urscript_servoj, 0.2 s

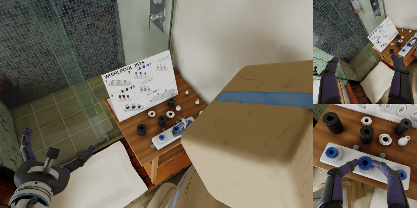R joints -33 8 -4 114 8 -46 100, 284 -317 65, 58 -8 -81, -14 -99 0, 30, tips 0 -23 146, 0 24 146. L joints 92 51 -42 134 -76 -2 -170, 404 138 583, 58 -65 -49, -81 -41 -42, 126, tips 0 75 146, 0 -74 147. Torso joints 752. Base. Camera 114 178 1036, 30 -48 -82, -82 -57 3
servoj([-0.5727, 0.1352, -0.0686, 1.9878, 0.1355, -0.8020, 1.7376]) # right
rq_move(194) # right
set_thumb([0.000, -0.023, 0.146]) # right
set_index([0.000, 0.024, 0.146]) # right
servoj([1.5985, 0.8960, -0.7339, 2.3364, -1.3219, -0.0294, -2.9621]) # left
rq_move(0) # left
set_thumb([0.000, 0.075, 0.146]) # left
set_index([0.000, -0.074, 0.147]) # left
set_torso([0.752])
set_base([0.000, 0.000, 0.0000])

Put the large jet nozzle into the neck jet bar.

servoj([-0.5709, 0.1356, -0.0676, 1.9914, 0.1350, -0.8085, 1.7369]) # right
rq_move(182) # right
set_thumb([0.000, -0.027, 0.146]) # right
set_index([0.000, 0.028, 0.146]) # right
set_base([0.000, 0.000, 0.0004])
